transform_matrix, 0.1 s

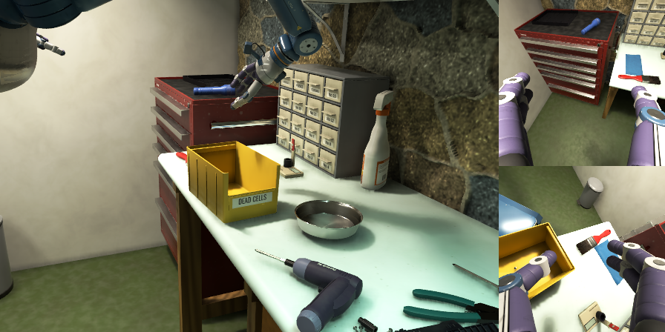R 577 -347 260, 7 75 -66, 86 29 42, 66, tips 0 -42 146, 12 41 147, -12 41 147. L 568 262 355, 82 -34 -47, -44 -89 -11, 126, tips 0 75 145, 12 -74 147, -12 -74 147. Camera -464 -795 441, 88 35 -32, 37 -93 3
right matrix: -0.508 0.858 0.069 0.577 0.595 0.292 0.748 -0.347 0.622 0.422 -0.660 0.260; gripper: 0.066; thumb: 0.000 -0.042 0.146; index: 0.012 0.041 0.147; middle: -0.012 0.041 0.147
left matrix: 0.375 -0.441 0.816 0.568 -0.299 -0.890 -0.344 0.262 0.878 -0.115 -0.465 0.355; gripper: 0.126; thumb: 0.000 0.075 0.145; index: 0.012 -0.074 0.147; middle: -0.012 -0.074 0.147

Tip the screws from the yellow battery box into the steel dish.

right matrix: -0.622 0.783 0.010 0.576 0.568 0.442 0.695 -0.351 0.539 0.438 -0.719 0.257; thumb: 0.000 -0.043 0.146
left matrix: 0.374 -0.440 0.816 0.568 -0.298 -0.890 -0.344 0.262 0.878 -0.115 -0.465 0.355
